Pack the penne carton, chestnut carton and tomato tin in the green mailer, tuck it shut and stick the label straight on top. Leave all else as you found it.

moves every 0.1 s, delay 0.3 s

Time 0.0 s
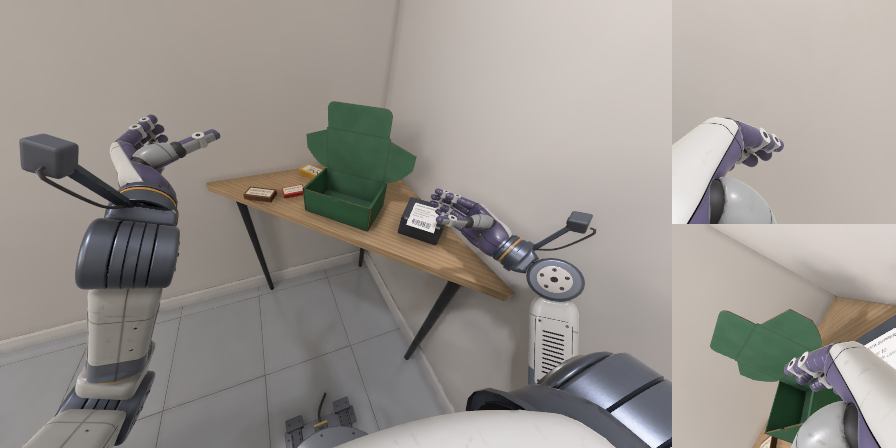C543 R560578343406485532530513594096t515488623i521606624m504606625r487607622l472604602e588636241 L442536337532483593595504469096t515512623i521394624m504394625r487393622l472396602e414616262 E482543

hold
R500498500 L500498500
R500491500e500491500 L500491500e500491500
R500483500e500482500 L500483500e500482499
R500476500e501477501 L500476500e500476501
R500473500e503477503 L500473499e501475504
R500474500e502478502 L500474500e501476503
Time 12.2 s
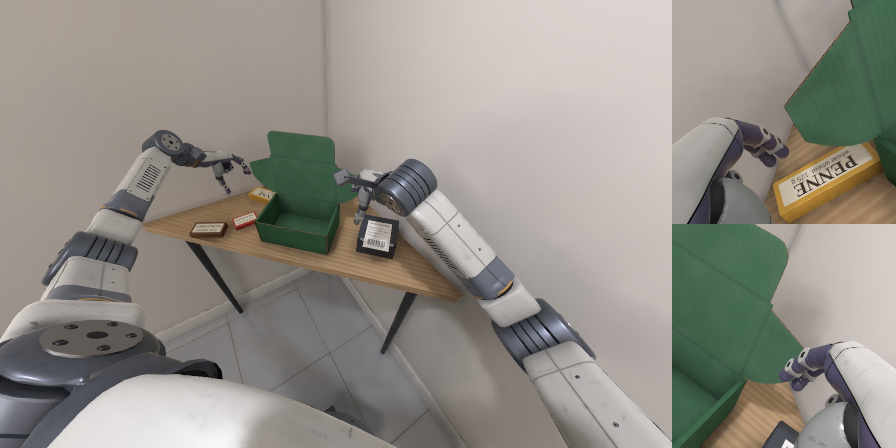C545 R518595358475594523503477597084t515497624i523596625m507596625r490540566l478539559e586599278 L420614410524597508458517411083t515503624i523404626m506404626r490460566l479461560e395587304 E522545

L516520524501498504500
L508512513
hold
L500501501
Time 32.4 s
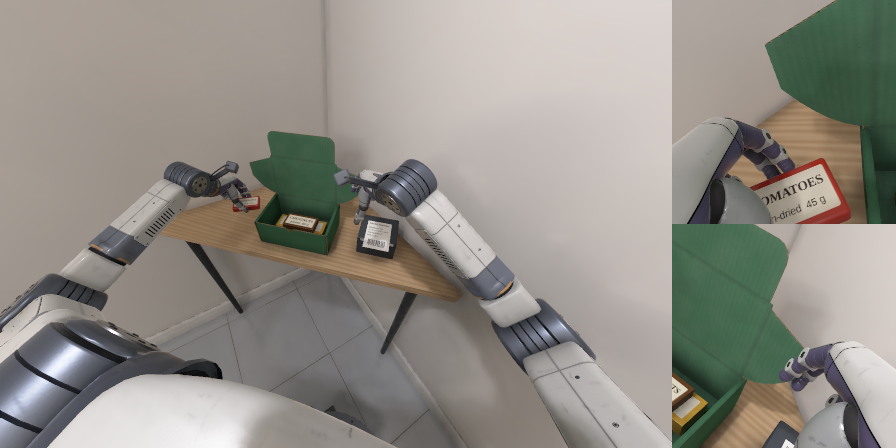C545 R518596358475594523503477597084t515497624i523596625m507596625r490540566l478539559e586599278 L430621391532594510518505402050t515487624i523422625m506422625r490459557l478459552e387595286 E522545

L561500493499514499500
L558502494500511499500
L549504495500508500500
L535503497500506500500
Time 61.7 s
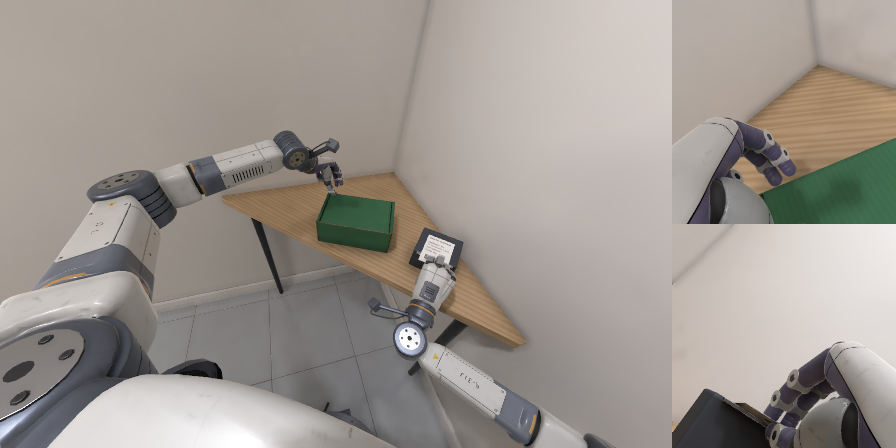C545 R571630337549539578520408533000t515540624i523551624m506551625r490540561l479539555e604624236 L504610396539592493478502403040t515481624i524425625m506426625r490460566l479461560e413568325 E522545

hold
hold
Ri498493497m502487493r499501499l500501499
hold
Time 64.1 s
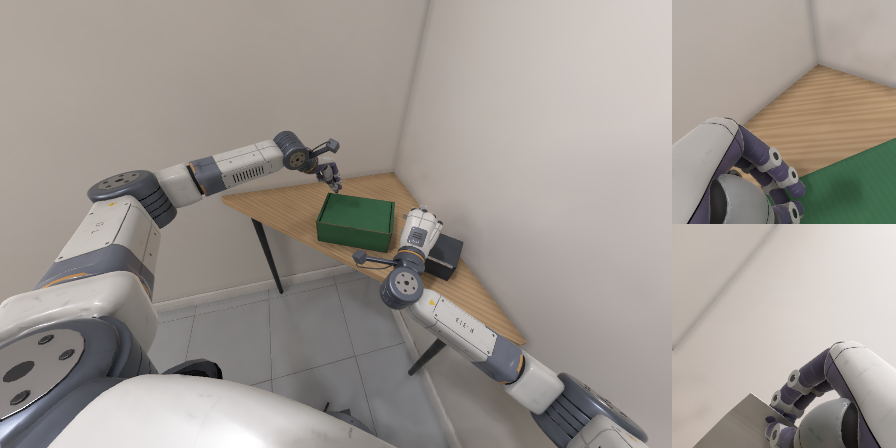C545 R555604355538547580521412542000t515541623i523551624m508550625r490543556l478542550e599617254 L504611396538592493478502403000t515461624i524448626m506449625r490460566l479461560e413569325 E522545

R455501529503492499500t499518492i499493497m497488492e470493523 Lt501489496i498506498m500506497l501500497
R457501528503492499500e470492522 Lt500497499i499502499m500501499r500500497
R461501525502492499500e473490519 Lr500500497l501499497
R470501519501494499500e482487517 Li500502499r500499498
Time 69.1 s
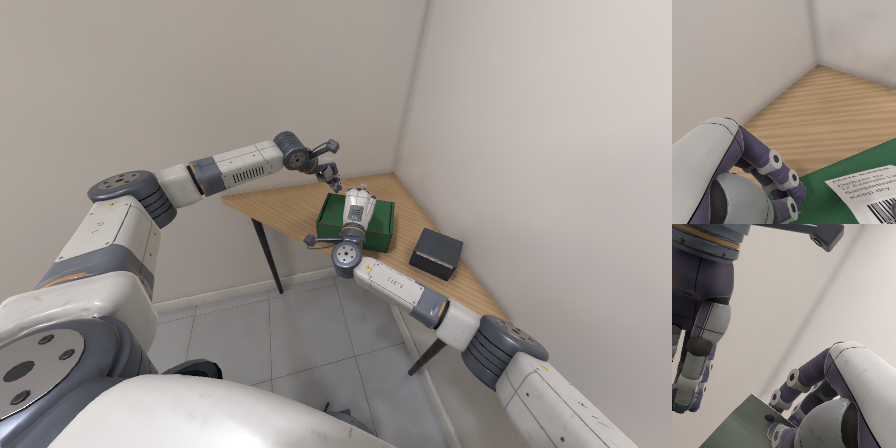C545 R519605378520540590509408539000t513541623i524552625m502549625r490543556l478542550e575609275 L504611396538592493478502403000t515458624i524450625m507450625r490459561l479460555e413569325 E522545

Rt499517493m503489493
hold
hold
hold
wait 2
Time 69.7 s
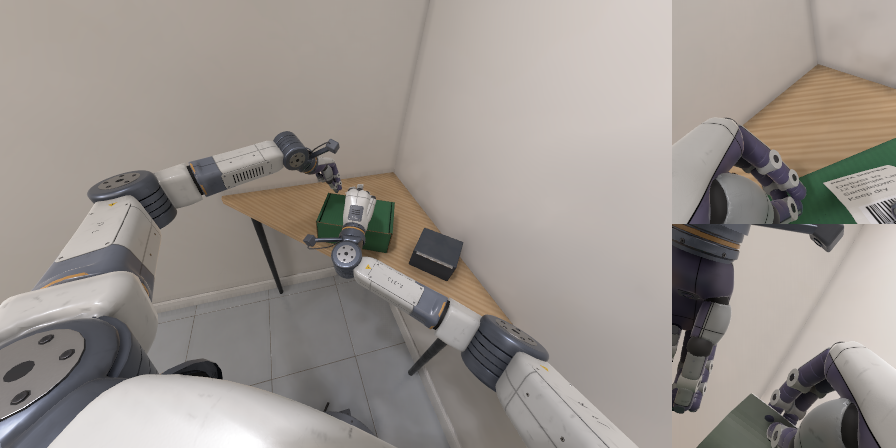C545 R519605378520540590509408539000t514541623i524552625m507550625r490543556l478542550e575609275 L504611396538592493478502403000t515458624i524450625m507450625r490459561l479460555e413569325 E522545

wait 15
Rt499517493
hold
R501501502500499498500 L502500500501501500500
R501501505499497497500e507492505 L504500499502503500500
R502503507499496495500e510490506 L508501499503506500500
R503505507499496495500e509492504 L511501499503508500500
R501510504498497496500 L513501500504510499500
R500512501498498498500 L514501500505511499500
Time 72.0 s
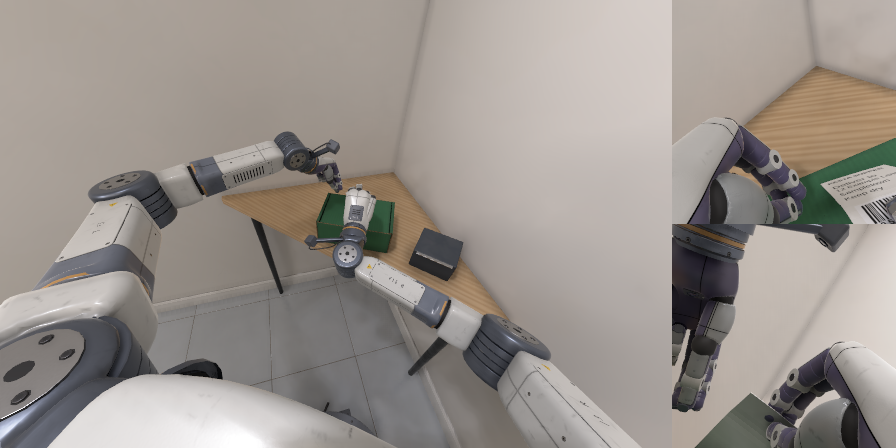C545 R519605379520540590506408539000t514541623i524552625m507550625r490543556l478542550e576608276 L504611396538592494476504403000t515458624i524450625m507450625r490459561l479460555e413569325 E522545

R499514497498499499500 L514502499505511499500
R499513494498499500500 L514501499505510499500
R498513492497500501500 L514501499504510499500
R498513492496500501500t500517493i498494498m497488493 L514502499504509499500
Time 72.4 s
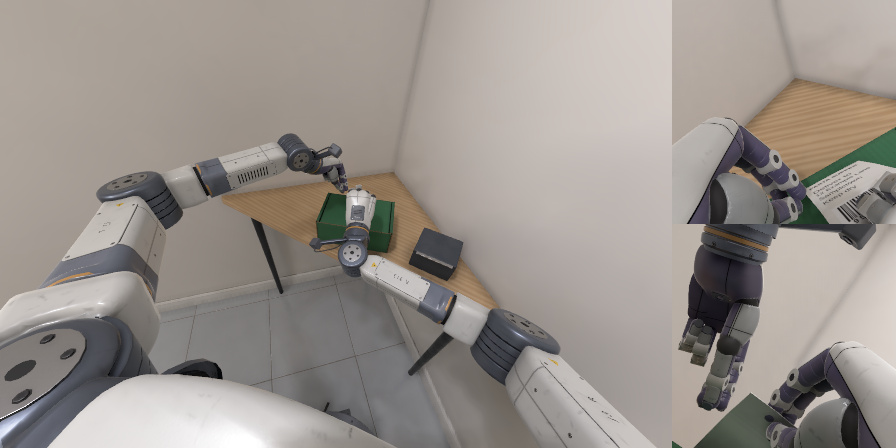C545 R520609380518540590500409541000t514541623i524552625m507550625r490543556l478542550e578606276 L509611396538592494463509408000t515458624i524450625m507450625r490459561l479460555e415570326 E522545

R498514493495500501500 L512505499503507499500
R499514494494500501500 L511508497502505500500
R499513496493500502500 L511509497
R500513498492500502500 L510510497501501500500
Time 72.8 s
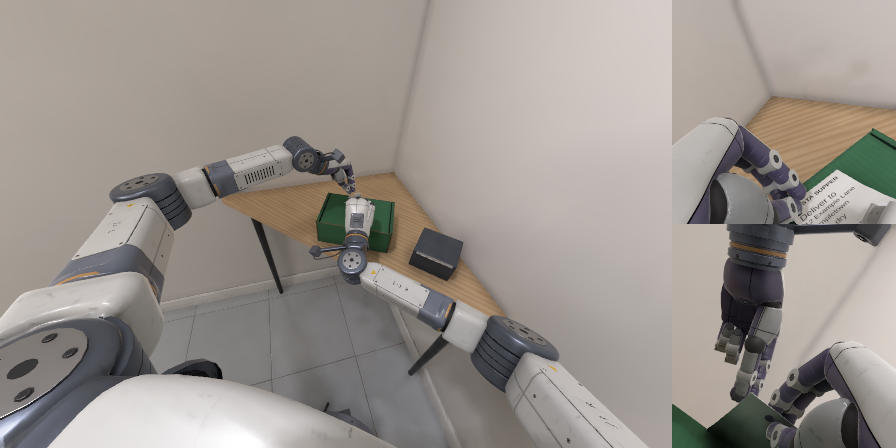C545 R519614378517544588500411545000t514541623i524552625m508549625r490543556l478542550e578609274 L515612395538592494451515414000t515458624i524450625m507450625r490459561l479460555e419571327 E522545

R500510499493500502500 L507508498
R499506499496500501500e501498501 L504506498
R499502499498500500500 L502503499
hold
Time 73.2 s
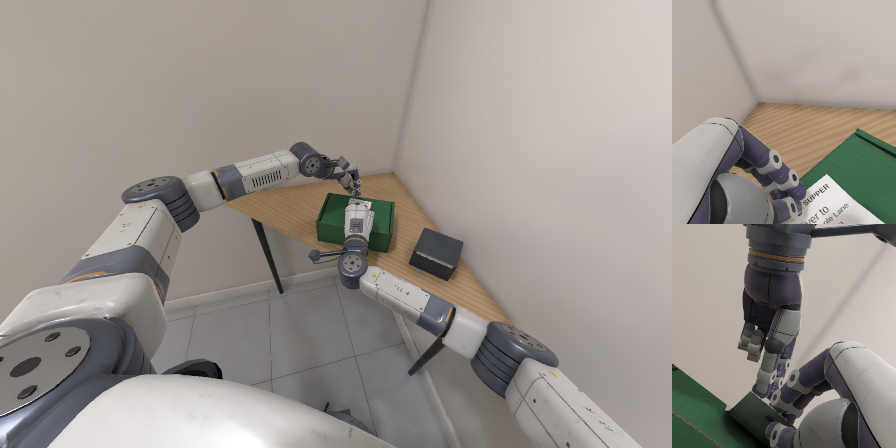C545 R519620376516553583502415553000t515541623i523553625m508549625r490543556l478542550e578610273 L520615394538592495447517417000t515458624i524450625m507450625r490459561l479460555e421574328 E522545

R500500500i499493497m496487492
hold
hold
hold
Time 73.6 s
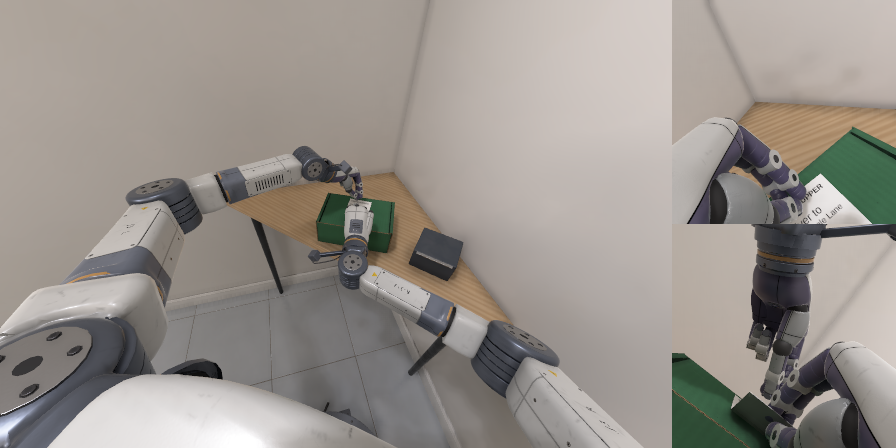C545 R519622375516556581502418557000t515540623i523552625m508549625r490543556l478542550e578610273 L521617394538592495447517417000t515458624i524450625m507450625r490459561l479460555e422574328 E522545

hold
hold
hold
Ri498494498
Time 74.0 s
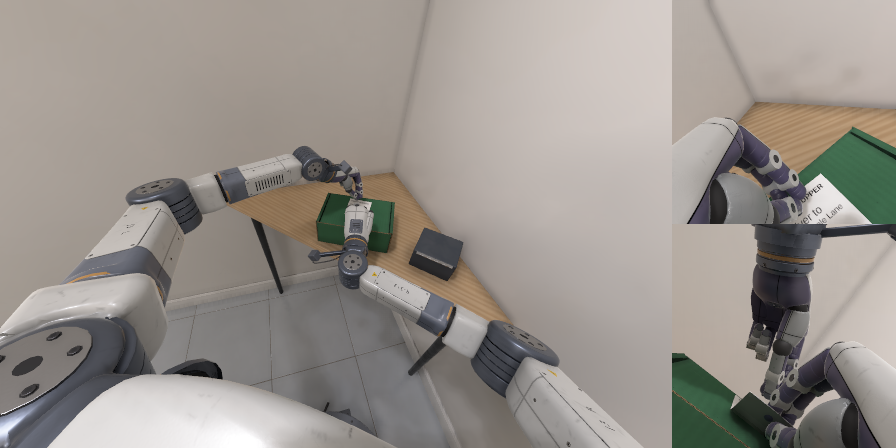C545 R519622375516556581502418557000t515540623i524552625m508549625r490543556l478542550e578610273 L521617394538592495447517417000t515458624i524450625m507450625r490459561l479460555e422574328 E522545

hold
hold
hold
hold
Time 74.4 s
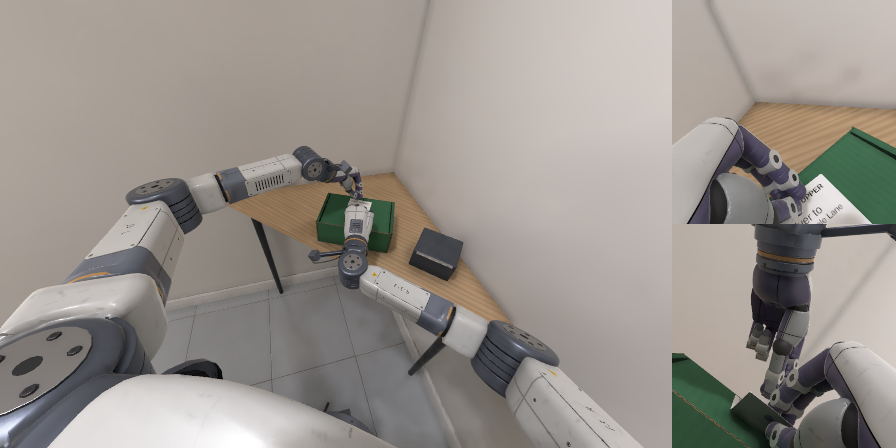C545 R519622375516556581502418557000t515540623i524552625m508549625r490543556l478542550e578610273 L521617394538592495447517417000t515458624i524450625m507450625r490459561l479460555e422574328 E522545

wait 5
R500498500501500500500 L495498500499497500500
R500495500503500500500 L490496501497493500500
R501490500506500499500 L481492501495488501500
R501488501508500499500 L474490501493485501500
R501486503508500499500 L469489502493482501500e482488494
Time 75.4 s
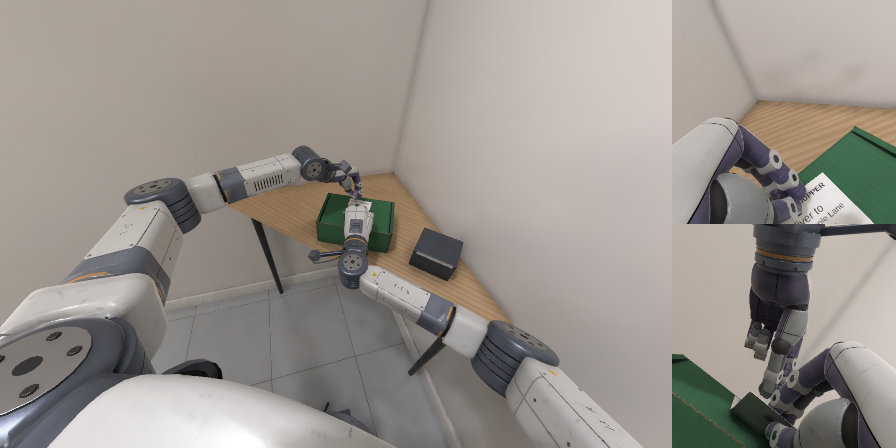C545 R519622375516556582502417556000t515540623i524552625m508549625r490543556l478542550e578610273 L519617394538592495449516416000t515458624i524450625m507450625r490459561l479460555e421574328 E522545

R501485505507500499500 L470489502493482501500
R501484507506499499500 L478491501494486501500
R502484508505500499500 L485495500496491501500
R502484508504500499500 L492498500498496501500
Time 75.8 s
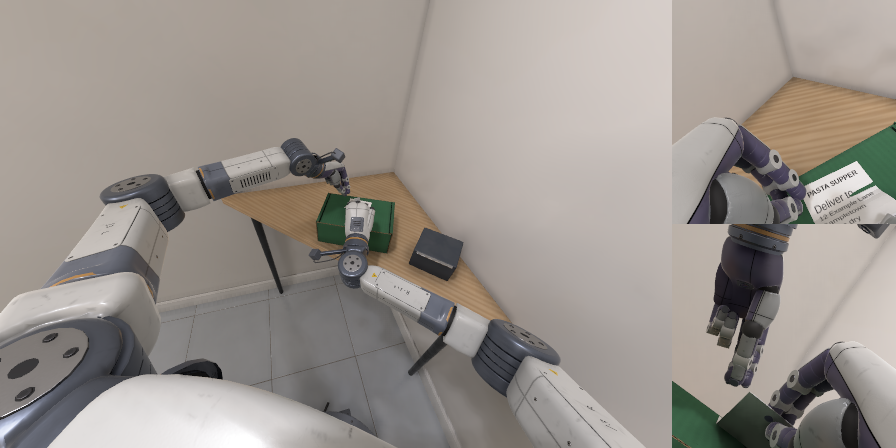C545 R519616377516547587501412547000t515540623i524552625m508549625r490543556l478542550e579609273 L509613394539592495469508405000t515458624i524450625m507450625r490459561l479460555e415571325 E522545

R501485506 L498499500499499500500
R500486501502502502500e499495504
R499487495502504504500e497498502
R499491492502504505500e496499501
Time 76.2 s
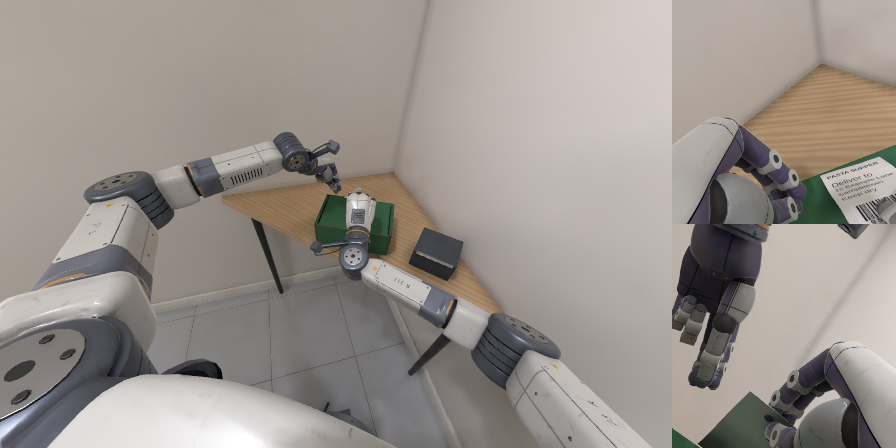C545 R520609380517541590500409541000t515540623i524552625m508549625r490543556l478542550e578607275 L503611395538592495480503402000t515458624i524450625m507450625r490459561l479460555e412569324 E522545

R499494492502504505500e497499501
hold
hold
hold
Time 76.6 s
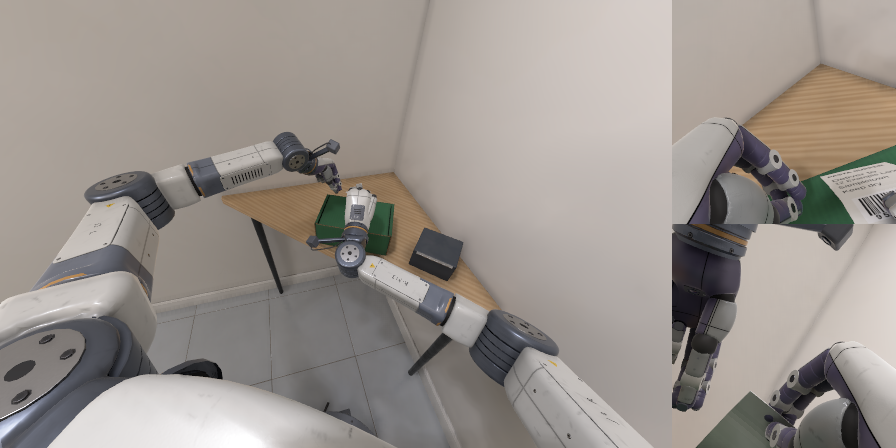C545 R520605378518540590505408539000t515540623i524552625m508549625r490543556l478542550e577606276 L503611395539592494480503402000t515458624i524450625m507450625r490459561l479460555e412569324 E522545

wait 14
Rt500518493i498493497
hold
hold
hold
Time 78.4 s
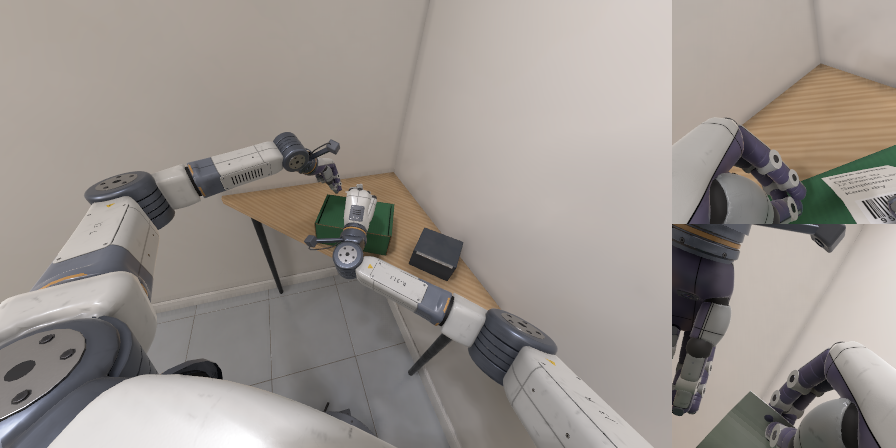C545 R519604377519539590508408538000t515540623i524552625m508549625r490543556l478542550e577606277 L503611395539592494480503402000t515458624i524450625m507450625r490459561l479460555e412569324 E522545

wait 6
R499501500500499498500 L501500500501501500500
R499501501499497496500 L504500499501503500500
R500503503498494494500 L508501499502507500500
R501505503498493493500 L511501499504509499500
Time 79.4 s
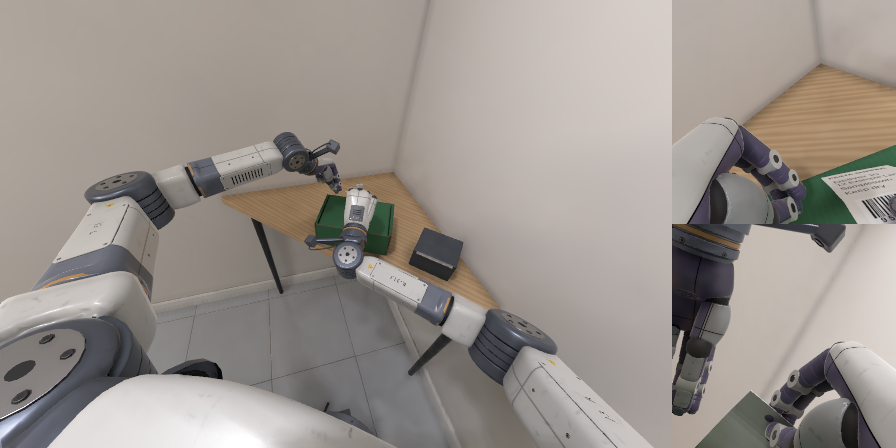C545 R519604377519539590508408538000t515540624i523552625m508549625r490543556l478542550e577606277 L503611395539592494480503402000t515458624i524450625m507450625r490459561l479460555e412569324 E522545

R501509502498494493500 L512502499505510499500
R499511500498496495500 L512502498505511499500
R499513497498498498500 L512501498505511500500
R498514494498500500500 L513501498504511499500
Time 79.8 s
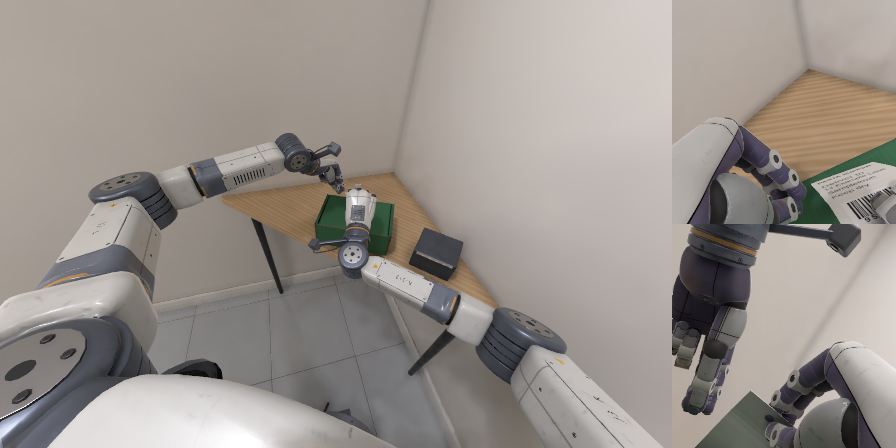C545 R519605378517539590500408540000t515540624i523552625m508549625r490543556l478542550e580605277 L506611394538592494473505404000t515458624i524450625m507450625r490459561l479460555e413569325 E522545

R498514492497500501500 L513502498504511499500
R498514492496500501500e501504497 L513504498504510499500
R499515493495500501500e502503497 L512505498504508499500
R498514494494500502500e501503497 L511507497502505500500
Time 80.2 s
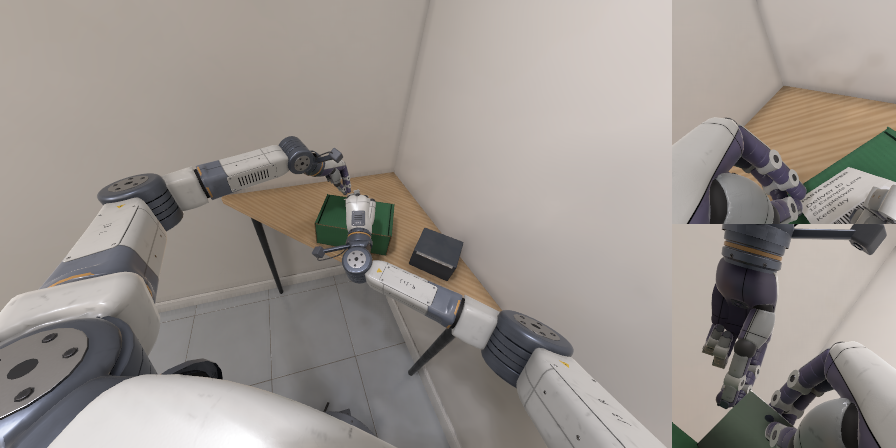C545 R519611377515541590493410543000t515540624i523552625m508549625r490543556l478542550e582606275 L512611393538592495457512411000t515458624i524450625m507450625r490459561l479460555e415571325 E522545

R499514495493500502500 L510509497501503500500
R499513497492500502500 L510510497
R500511498493500501500 L507509498
R500507499495500501500i499492497m497488493 L505506498
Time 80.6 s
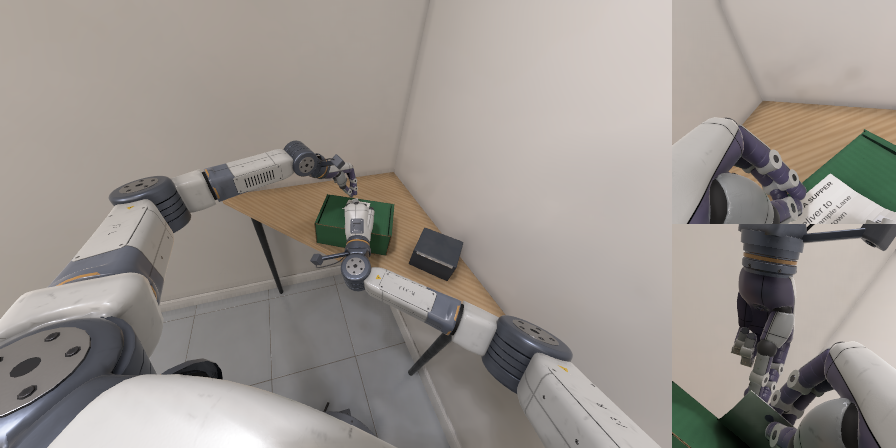C545 R518617374514548587495413549000t515540624i523552625m508549625r490543556l478542550e582607274 L516613393538592494447517417000t515458624i524450625m507450625r490459561l479460555e418572326 E522545

hold
R500501500
hold
hold
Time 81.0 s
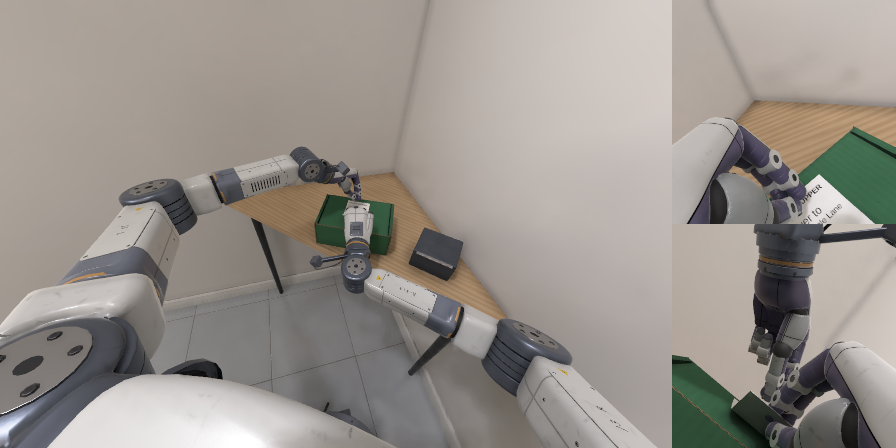C545 R518622373513556582497418556000t515540624i523552625m507549625r490543556l478542550e582608273 L520617392538592494446517417000t515458624i524450625m507450625r490459561l479460555e420574327 E522545

Rt499518492i498493497m498489493
hold
hold
Rm499490494
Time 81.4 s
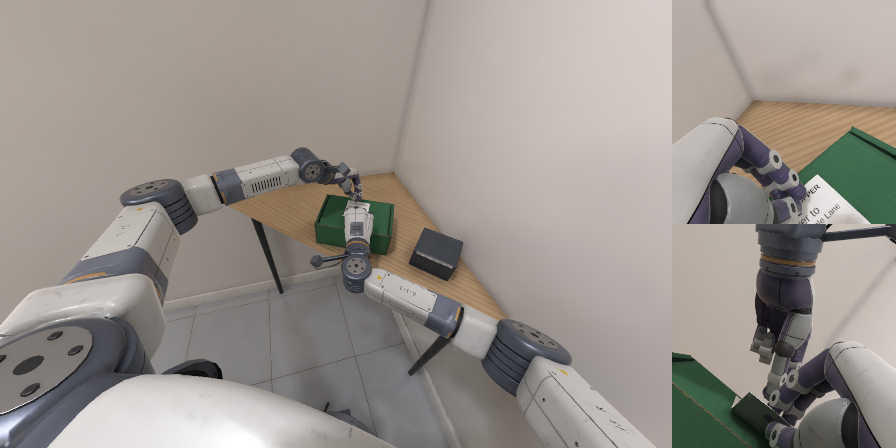C545 R518622373513556582497418557000t515540624i524552625m507549625r490543556l478542550e582608273 L520617391538592494446517417000t515458624i524450625m507450625r490459561l479460555e420574327 E522545

hold
hold
hold
hold
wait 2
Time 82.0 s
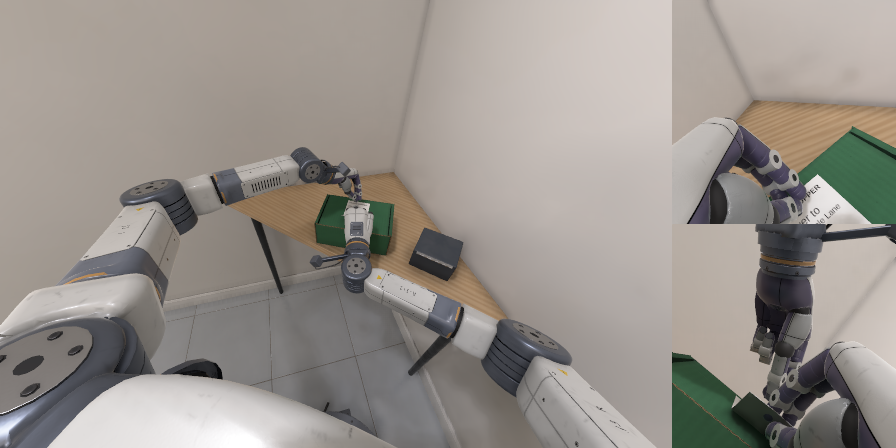C545 R518622373513556582497418557000t515541623i525552625m507549625r490543556l478542550e582608273 L520617391538592494446517417000t515458624i524450625m507450625r490459561l479460555e420574327 E522545

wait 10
Rt499509497i499496499m499495497 L501505500
Rt499500500i500499500m500499500 L502510500
Rt500498500i500502500m500502500 L502514500
R500499500t500496500i500505500m500504500 L501514501
Rt500491500i502512501m501514500r500499502l500499501 L501514500e502503500
R500498500t500489500i500509500m500512500r500498505l501498505 L501512500e502500501
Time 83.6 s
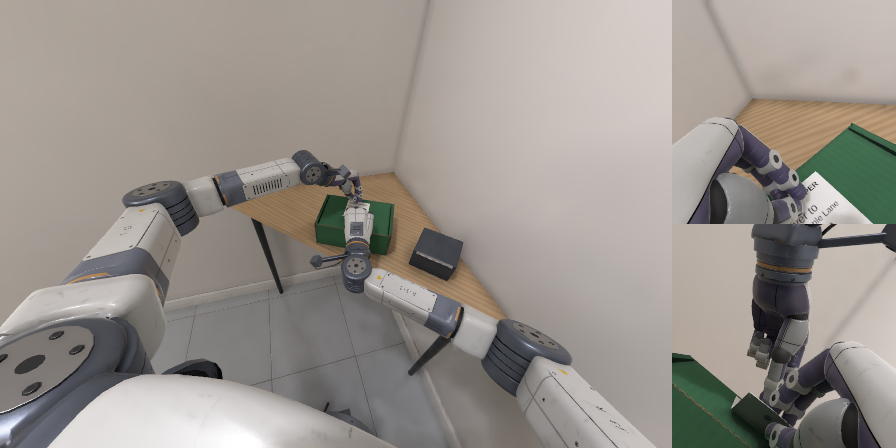C545 R518622373513556582497418557000t515539624i525553626m507550625r490543556l478542550e582608273 L520620392538592494446517417000t515458624i524450625m507450625r490459561l479460555e421575327 E522545

R501498500t499490500i499505499m500508500r500499504l500498504 L500515501e502503500
R500498500t498493500i498500499m499502500r500498506l501498506 L499519501
Rr500499505 L498522501t501488496i498506498m499504500
R500499500t497497500l501499504 L498524502t502480492i497509496m499507497r500499498l500500499
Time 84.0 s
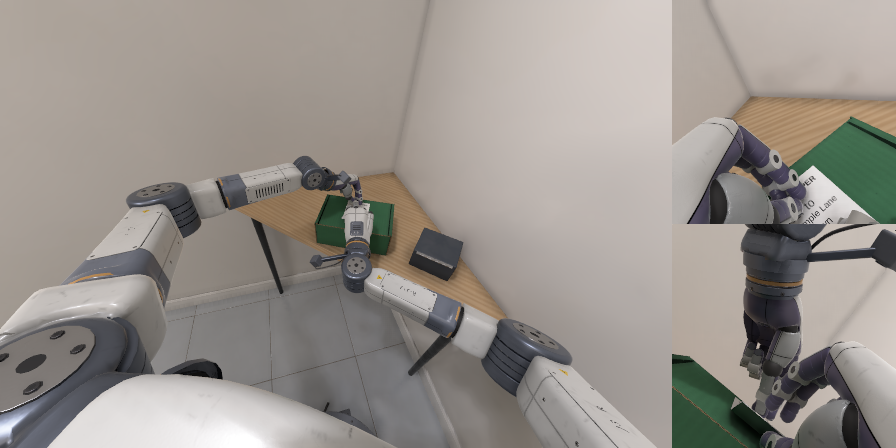C545 R518621373513556582497418557018t517530624i525563626m507562625r490542559l478540553e582608274 L521623392539592495446519418000t515459624i524450625m507451623r490459561l479460555e421576328 E522545

R500500499r500500502 L498525502t502478490i496511495m499508496l500499498
R499501497t496500500r500500502 Lr500499497
R498501493 L497524500m499506499r500499497l500499498
R497500489t496501500 Ll500499498
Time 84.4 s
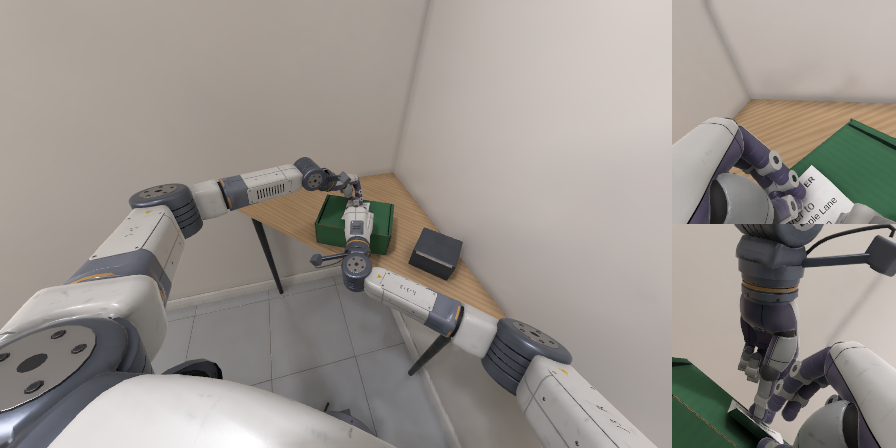C545 R518621374513556582497418556022t517526624i524562625m506563625r490541564l479539558e582608275 L521623394540592496447520418000t516456624i524450625m506453622r490459560l478460555e422577328 E522545

R496497484498501502500
R494494480496503503500t496501499e501503496 Lr500499499l500500498
R493493481496503504500e499502498
R494494485496503503500t500502499
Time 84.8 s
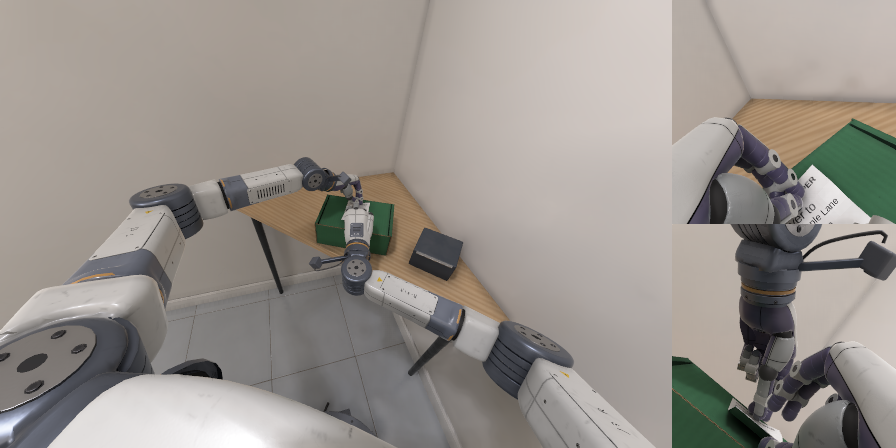C545 R518621372513556582497417556020t516527625i524562625m506563625r490541566l479539559e583609273 L522623393540591496447520418000t517456623i523448626m507454621r490458557l478458553e422577328 E522545

R499500496t502503500
R499502502
hold
hold
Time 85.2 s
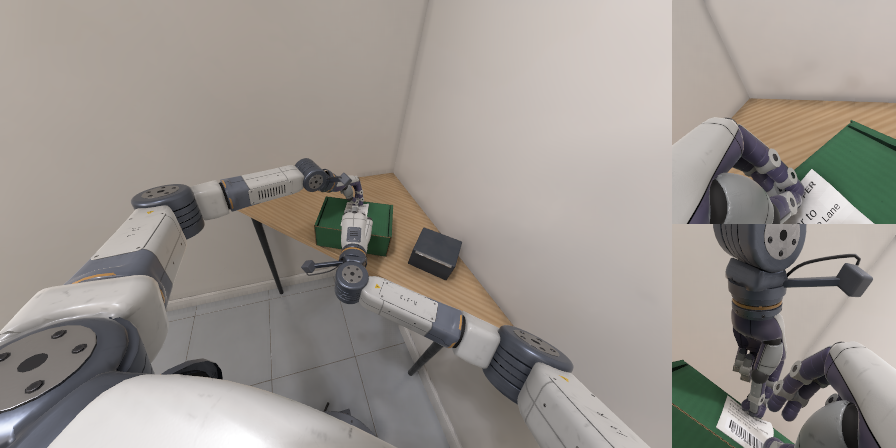C545 R516618364514560579503420560019t513529624i524562625m506563625r490541566l479539559e583611273 L522624394540592496447519418000t517453622i523447626m505460618r490457556l478458551e422577329 E522545

hold
Rt501500500
hold
R499503506
R499504507
R499504507
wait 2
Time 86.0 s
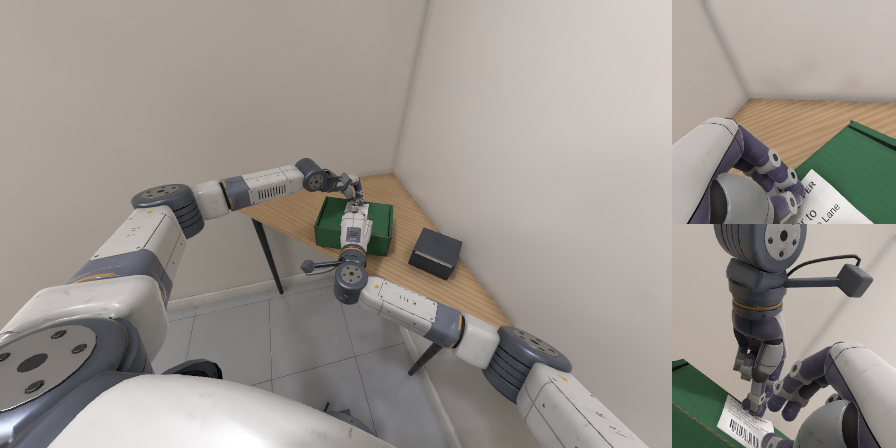C545 R515618364514560579503420560016t515531624i524562625m506563625r490541566l479539559e582611273 L522624394540592496446519418000t517453622i523447626m505460618r490457556l478458551e422577329 E522545

hold
R498503497501501500500 L494521501
R497505489504501500500 L493520500
R495516482512503500500 L493518499498499502500
R495527480519504500500e488520484 L493515498
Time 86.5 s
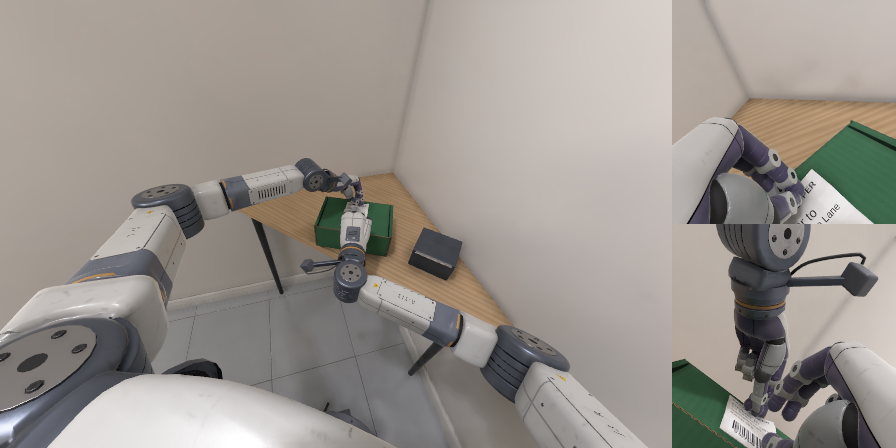C545 R515619365514560579503420560016t515531624i524562625m506563625r490541566l479539559e582611273 L522624393540592496446519418000t517453622i523447626m505460618r490457556l478458551e422577329 E522545

R493535483519504500500e483519486 L493513496m500500502
R495538490515503500500e481515490 L493511495
R498534499509501500500 L493509495499499501500
R501527507 L495507494
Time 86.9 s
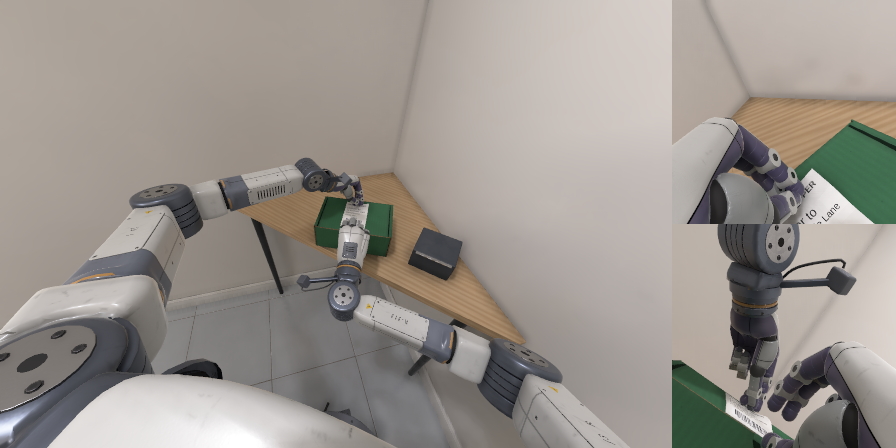C545 R514622358516551585505414551016t515531624i524562625m506563625r490541566l479539559e579616267 L521624393539592496447519417000t517453622i523447626m505459618r490457556l478458551e422577328 E522545

R501517508 L496506490
R501509506e494503497 L495506485
Ri500501501 L494506480
R501502503 L494506478t500492497i498511496m500497503r499499498l500499499
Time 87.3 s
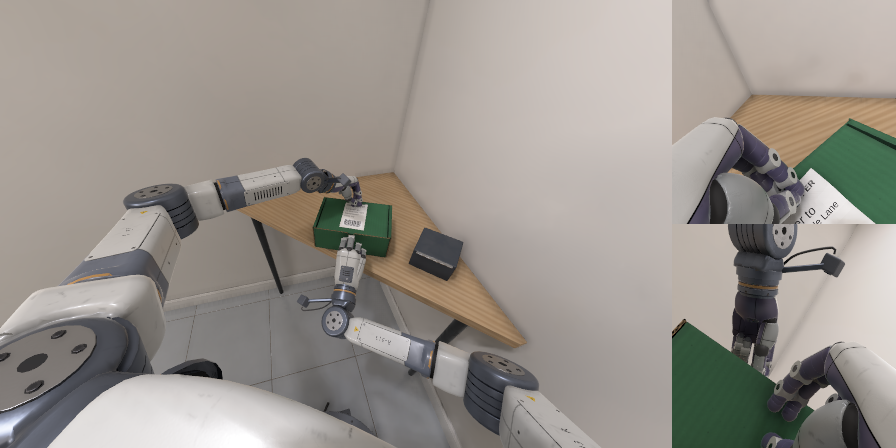C545 R513636355519534592507406533016t515531624i524562625m506563625r490541566l479539559e573621264 L520623391539592496447519417000t517452622i523447626m505459619r490457556l478458551e420576327 E522545

Ri500502501 L494506478t498501499i500506498m500495504l500499498
L495507478t498504500i500504499m500492505r500500499l501500500
Ri501503501 L495506478r500501503l501501503
R501501503499501500500 L495506477r500502504l501502504
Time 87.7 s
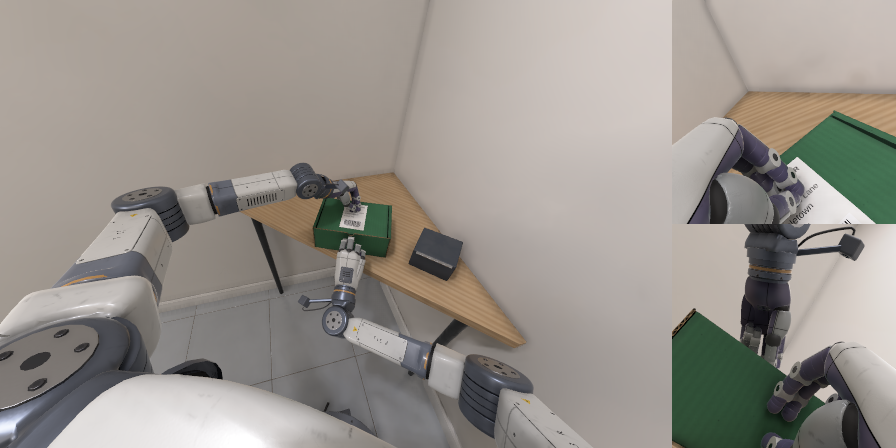C545 R513638357518534592507406533016t515531624i523561625m506563625r490541566l479539559e572622263 L518624384538592496447518417000t517452622i523447626m505459619r490457556l478458550e415577325 E522545

L494506477r500501504
Ri501504501 L495506478i500503499r500501502l501501502
L496506485t499501500r500501502
R501502504e499504496 Ll501500501
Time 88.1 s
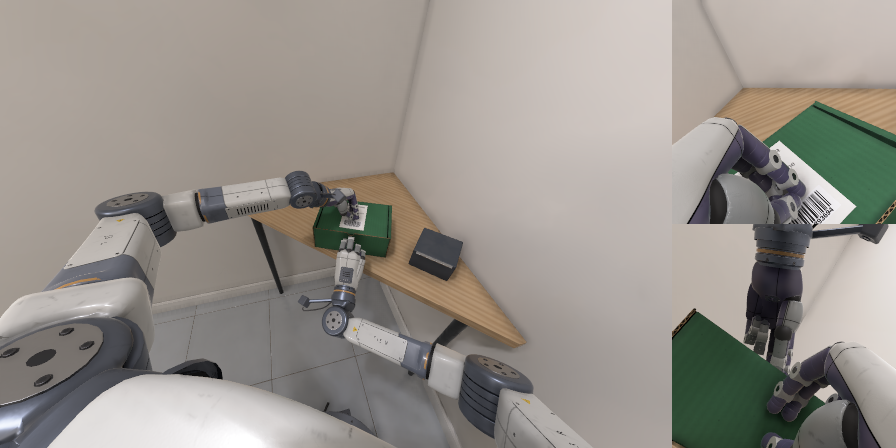C545 R513638357519534592507406533016t515531624i523561625m506563625r490541566l479539559e572622263 L517624375538592496447518417000t516455622i524448626m505457620r490457557l478459552e410577321 E522545

R502502505i501505501 L501505507i499502499m500493505
R502502506 L504505519t499501500l500500501e509497507
R502500508i501504501 L505504528499499500500t499501500
R501501507i500499500 L506504532
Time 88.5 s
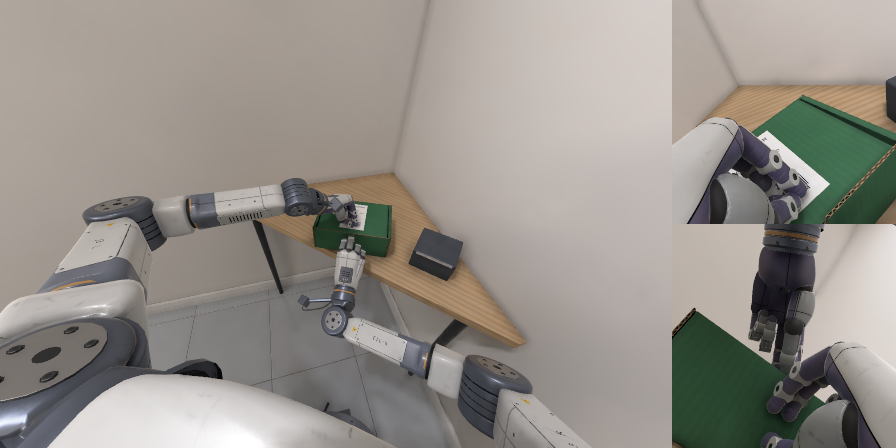C545 R513638357519534592507406533016t515531624i523560625m506563625r490541566l479539559e571622263 L515624369538592496447518417000t517456622i525448626m505457620r490459560l479460554e407578319 E522545

R501501506 L506503532
R501500505i499497499 L506503532
R501500505 L507503532t499497499i499504499m500493505
R502501504 L506503531t500488496i497508497m500497503
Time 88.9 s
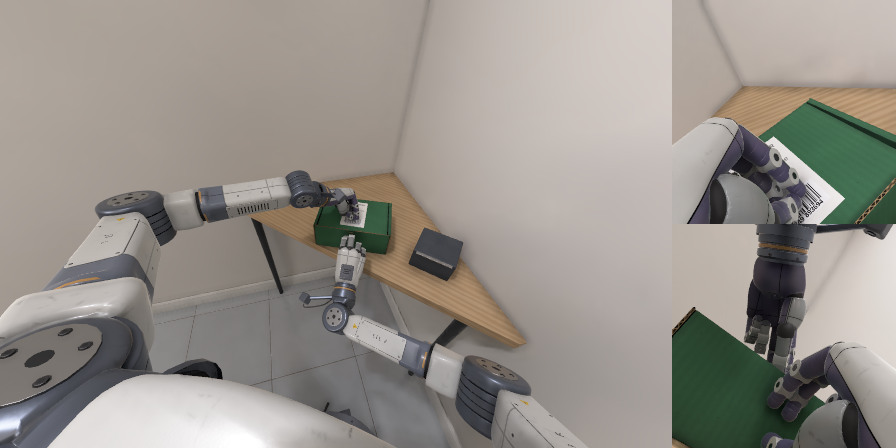C545 R514638359519534592507406534018t515531624i525565626m506563625r490541566l479539559e571622263 L517624378539592495448517416000t517457622i525448626m505459619r490459561l478460555e412577322 E522545

L505503526t501484493i497511495m499499501r500499498l501499499
L503502519t501483493i496511495m500499501l501499498
L502502511t501483493r500499497
Ll500500498
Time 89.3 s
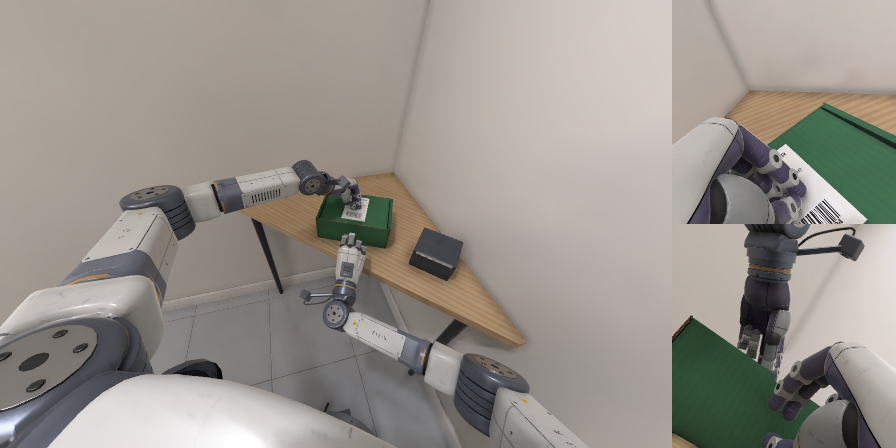C545 R514638360519534592507406534016t515531624i524562625m506563625r490541566l479539559e570622264 L520624390538592495448517416000t517456622i525449626m505460619r490459561l478460555e420577327 E522545

Li497512495r500499498l500499498
L500503501i497513495m500499501r500499498
hold
hold
